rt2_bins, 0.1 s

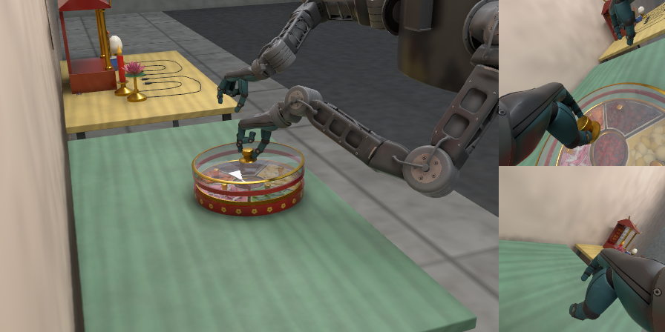R 464 -421 176, 31 -12 -94, 57 -77 28, 31, tips 15 15 124, 15 79 125, 7 43 74, -10 40 66. L 492 -154 121, 23 -21 -95, -71 63 -31, 15, tips 15 -26 124, 15 -67 125, 6 -45 63, -10 -43 56. Base. Camera 903 1156 648, -28 -88 -38, -95 31 -3

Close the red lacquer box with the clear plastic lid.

0 128 128 128 128 128 128 172 128 128 128 128 128 128 128 128 128 128 128 128 128 128 128 128 128 128 254 128 128 128 128 128 128 128 128 128 128 128 128 128 128 128
